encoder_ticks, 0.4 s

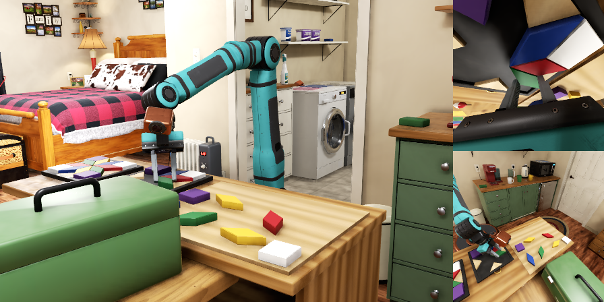R joints -13 1 106 25 54 -56, 696 223 921, 26 41 -87, -84 54 1, 37. Camera 1343 1218 1250, -64 -74 -22, -75 66 -2
1902,2054,3257,2334,2663,1415,37

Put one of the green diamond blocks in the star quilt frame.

1901,2056,3254,2328,2668,1420,54
